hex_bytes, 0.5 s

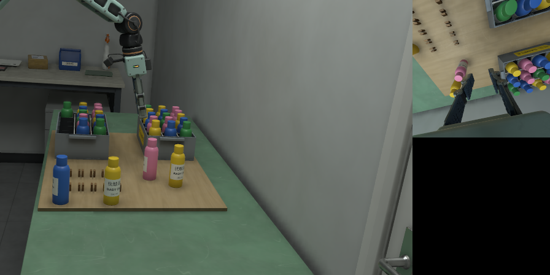R -171 391 1599, 21 98 6, -24 -1 97, 44. Base. Camera 609, 3 28 96, 99 -11 0

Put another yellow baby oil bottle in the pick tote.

4C43519017F98677ECAE4800800800
